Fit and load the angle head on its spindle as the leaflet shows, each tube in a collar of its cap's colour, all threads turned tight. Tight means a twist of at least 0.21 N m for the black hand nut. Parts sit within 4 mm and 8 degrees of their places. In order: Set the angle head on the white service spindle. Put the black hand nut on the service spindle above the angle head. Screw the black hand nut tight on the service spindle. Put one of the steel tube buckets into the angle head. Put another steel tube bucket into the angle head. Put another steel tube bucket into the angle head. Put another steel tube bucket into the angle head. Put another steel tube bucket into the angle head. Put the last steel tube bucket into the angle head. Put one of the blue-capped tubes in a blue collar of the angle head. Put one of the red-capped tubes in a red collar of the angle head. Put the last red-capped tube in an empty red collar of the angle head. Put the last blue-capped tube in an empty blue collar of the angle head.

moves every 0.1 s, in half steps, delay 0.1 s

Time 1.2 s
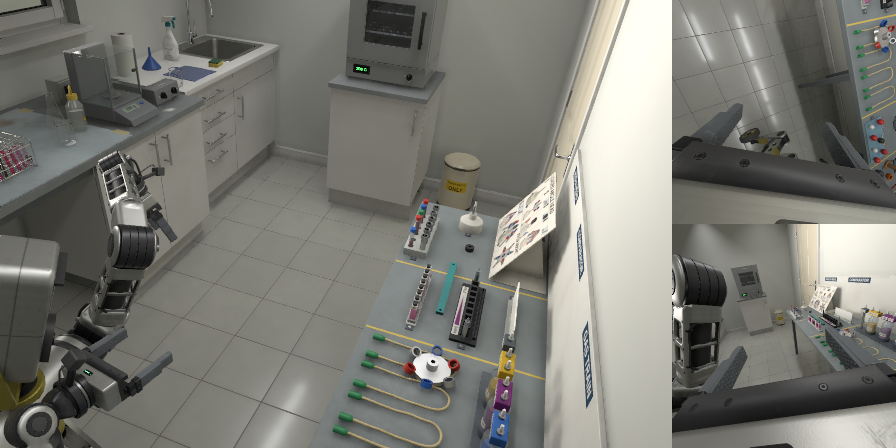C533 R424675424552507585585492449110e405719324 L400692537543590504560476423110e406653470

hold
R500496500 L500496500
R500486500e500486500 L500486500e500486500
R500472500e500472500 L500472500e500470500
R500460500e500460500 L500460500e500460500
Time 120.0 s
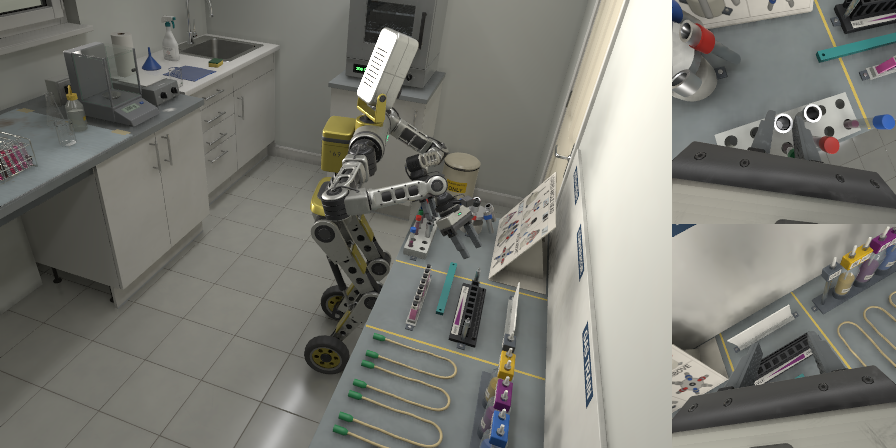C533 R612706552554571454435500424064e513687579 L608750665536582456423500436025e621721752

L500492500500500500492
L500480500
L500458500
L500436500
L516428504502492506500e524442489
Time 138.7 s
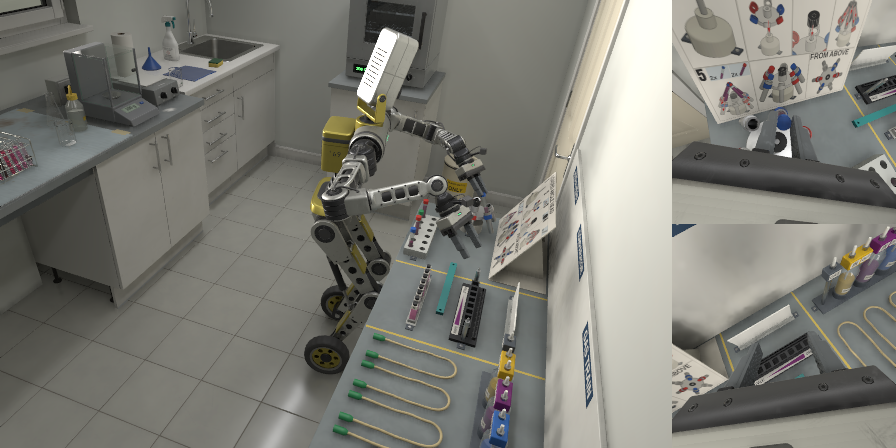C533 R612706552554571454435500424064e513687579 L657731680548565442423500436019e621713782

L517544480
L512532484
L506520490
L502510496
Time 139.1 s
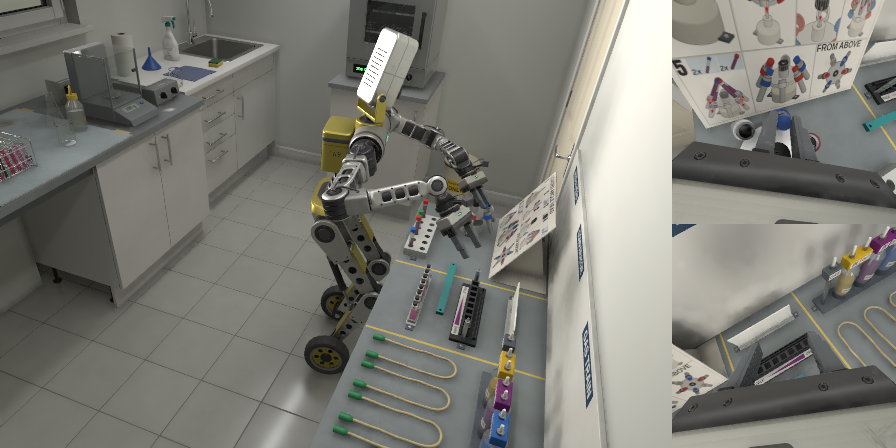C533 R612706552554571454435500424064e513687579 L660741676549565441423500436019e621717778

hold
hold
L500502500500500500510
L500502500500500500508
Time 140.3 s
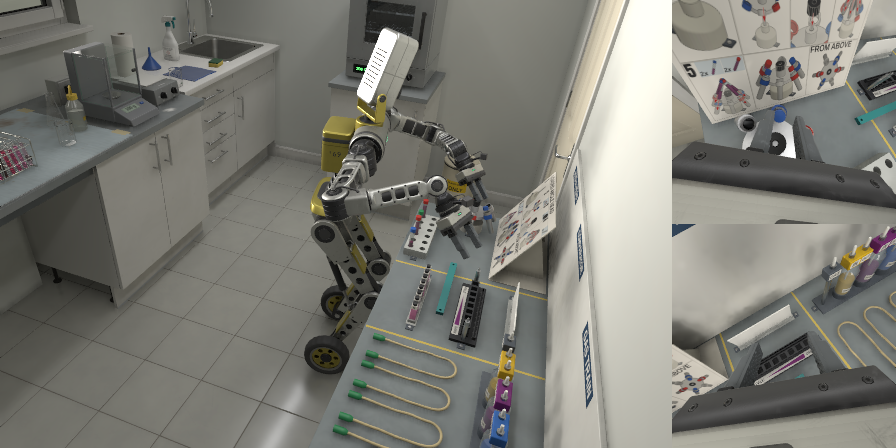C533 R612706552554571454435500424064e513687579 L655732679546567442421500438027e622713781

L409472526524518511500
L407486522526522513500
L406496518526522515500
L408506518526522515500
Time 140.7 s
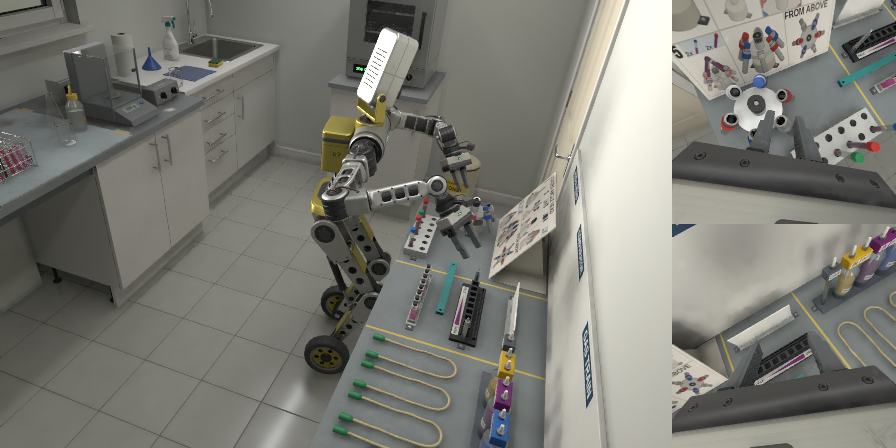C533 R612706552554571454435500424064e513687579 L633727686530581450412503452027e624705781

L406516516526522515500
L404524513526522515500e511488466
L412534512524520513500
L426544510518516510500
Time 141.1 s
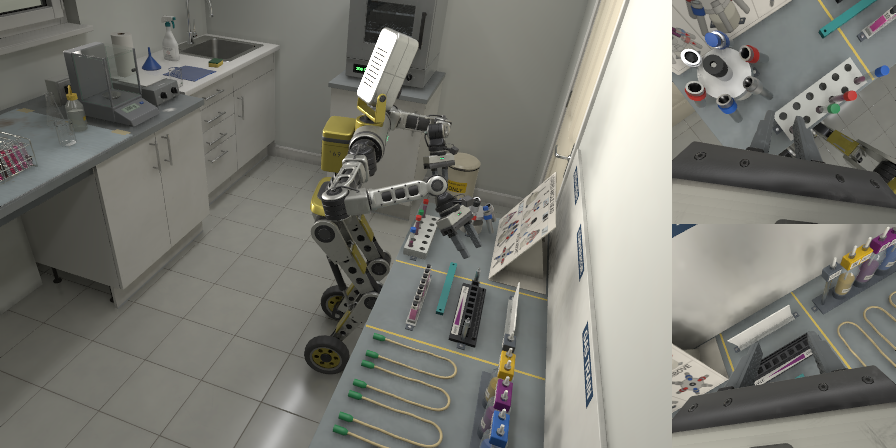C533 R612706552554571454435500424064e513687579 L614731689516591461406502466027e626702776

L448544507512510506500
L474536503508506504500
L490524500
L498512500
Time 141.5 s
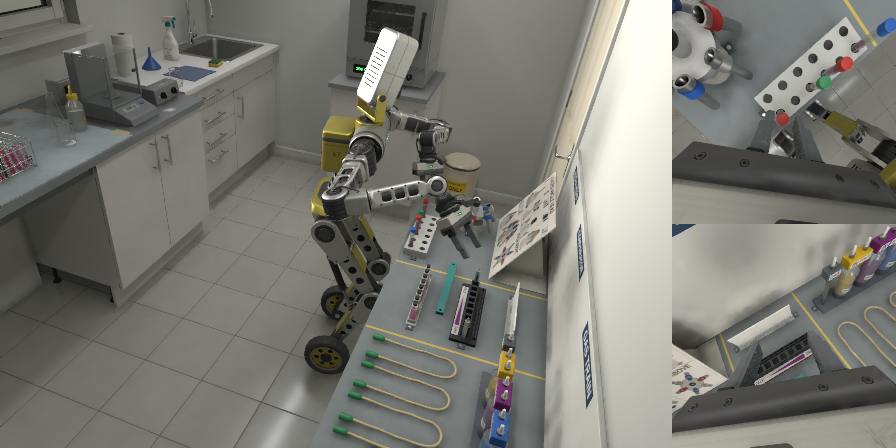C533 R612706552554571454435500424064e513687579 L605739690509594469404500472027e626706772

hold
hold
hold
L500512500
L500524500
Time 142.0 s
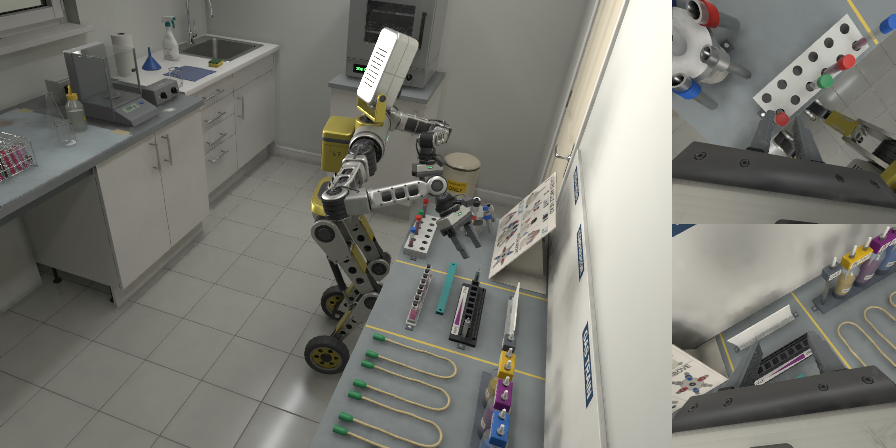C533 R612706552554571454435500424064e513687579 L605741690509594468404500472027e626707772

L502528500
L500526500
L500516500
hold
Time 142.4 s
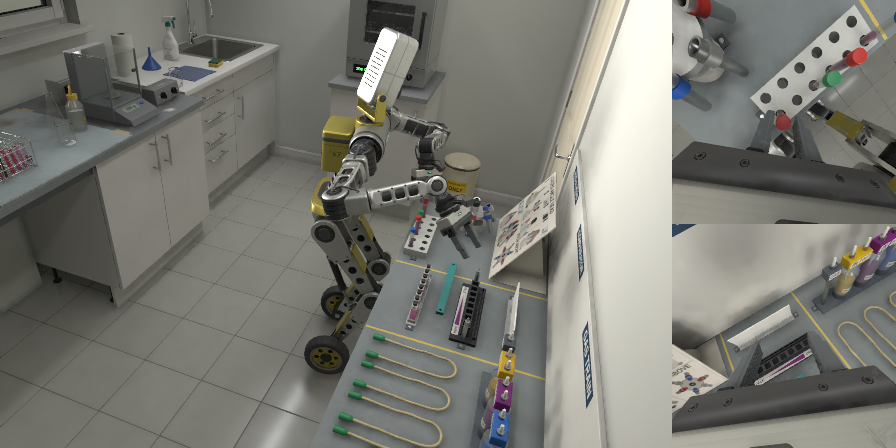C533 R612706552554571454435500424064e513687579 L605746690509594468404500473027e625710773

hold
L500500500500500500488
hold
hold
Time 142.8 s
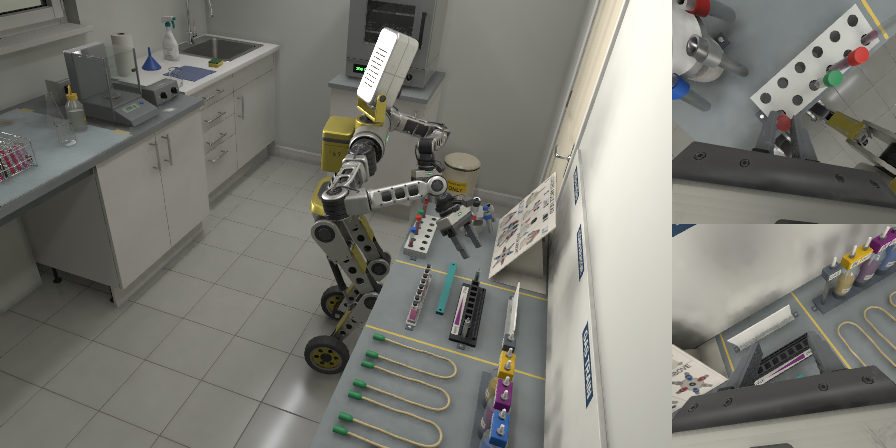C533 R612706552554571454435500424064e513687579 L605747690509594468404500473019e625710773

hold
L500498500500500500495
L500486500
L500470500
L500448500
L504430500498502500500
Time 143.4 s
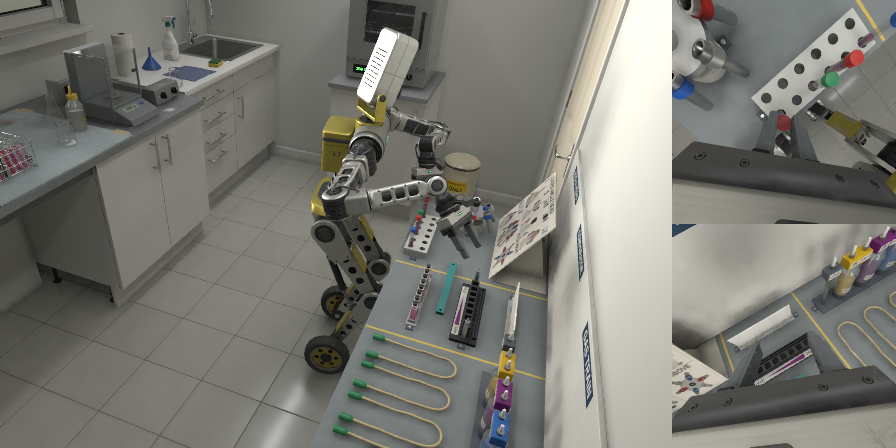C533 R612706552554571454435500424064e513687579 L605742690509594468404500472019e626706772

L524422501490510502500
L546422503482518502500
L562436504478522501500
L568454502476524501500
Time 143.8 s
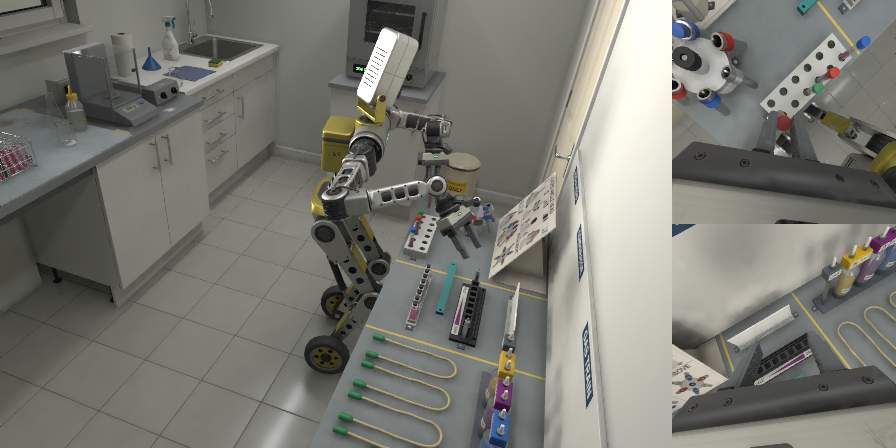C533 R612706552554571454435500424064e513687579 L610727690506592461402497480019e626701777

L572466500476526501500
L572474500476526501500
L572482498476524501500
L576486494474524501500
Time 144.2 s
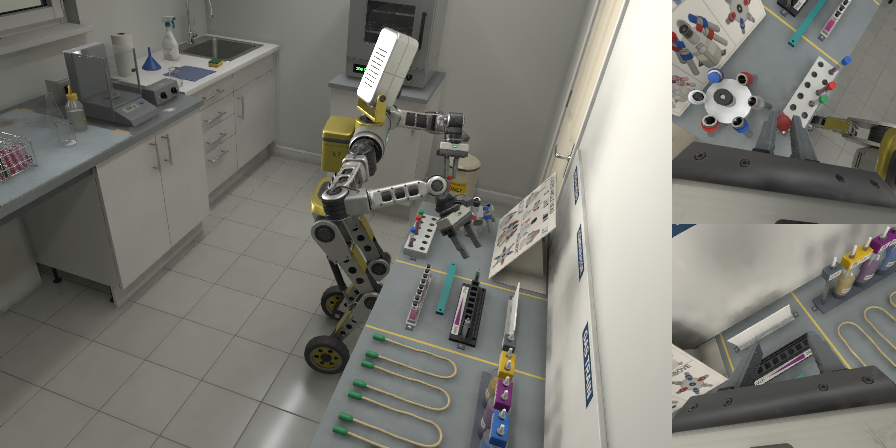C533 R612706552554571454435500424064e513687579 L626718690495583445400494500019e623703786

L582492490474524499500
L582500486476524499500
L575512478480522499500
L561524474484516500500
